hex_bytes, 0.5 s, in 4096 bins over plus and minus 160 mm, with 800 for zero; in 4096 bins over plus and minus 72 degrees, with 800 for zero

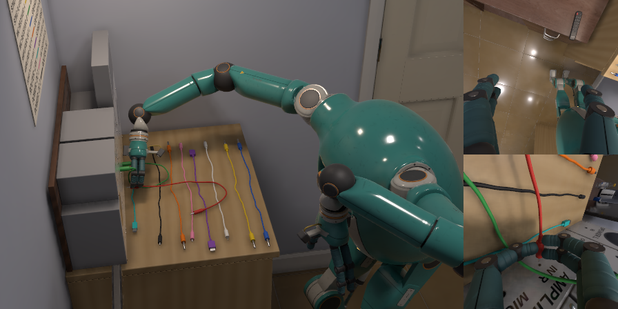R -310 1264 1592, -3 71 -71, 21 -69 -70, 3, tips 0 -12 129, 12 9 130, -12 8 131. L 201 1044 1037, 0 100 0, -42 0 91, 126, tips 0 75 145, 12 -74 147, -12 -74 147. Base. Camera 1305, -1 58 81, 100 1 0

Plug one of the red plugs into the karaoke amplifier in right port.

7757F280E80C7F27F5FFF8008048038007F38058007F47F8800800800800800800000800800800800800800800800800800800800
